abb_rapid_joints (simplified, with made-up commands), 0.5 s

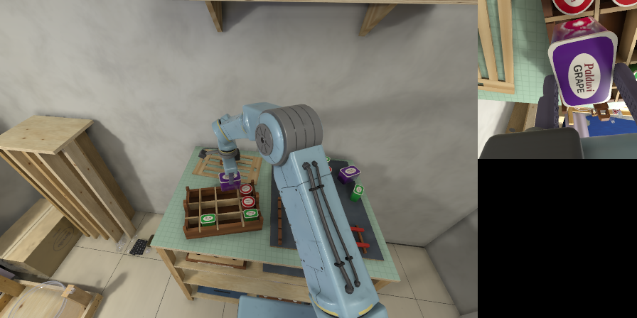R joints -28 45 6 82 -22 63 89, 568 310 165, 0 0 -100, -94 -34 0, 52. Torso joints 546. Camera 22 196 740, 73 10 -68, 13 -99 0
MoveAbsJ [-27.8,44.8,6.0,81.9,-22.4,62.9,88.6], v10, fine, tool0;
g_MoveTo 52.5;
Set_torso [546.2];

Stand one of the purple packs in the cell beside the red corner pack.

MoveAbsJ [-29.7,46.2,4.9,81.5,-21.1,61.8,93.4], v40, fine, tool0;
g_MoveTo 49.1;
